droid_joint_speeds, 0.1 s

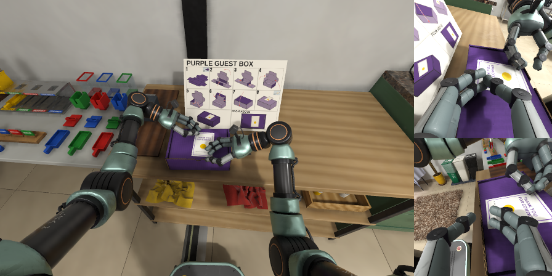R joints 15 -6 101 58 -102 31, 482 -20 901, 2 89 -46, 99 -8 -13, 22, tips 0 -21 146, 12 19 147, -12 18 146. L joints 42 2 56 67 -102 12, 594 36 900, -13 -88 -46, -99 8 14, 0, tips 0 8 144, 12 -3 146, -12 1 144. Torso joints 651. Base. Head 1 50. Camera 129 -24 1411, 64 2 -77, 2 -100 -2

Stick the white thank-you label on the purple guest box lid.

[0.03, 0.04, 0.11, 0.06, -0.06, 0.12, 0.76, 0.000, -0.062, 0.004, 0.000, 0.068, 0.000, 0.000, 0.070, 0.000, 0.01, 0.02, 0.12, 0.04, -0.06, 0.11, 1.00, 0.000, 0.049, 0.003, 0.000, -0.042, 0.006, 0.000, -0.054, 0.014, 0.001, 0.000, 0.000, 0.00, 0.00, 0.00]
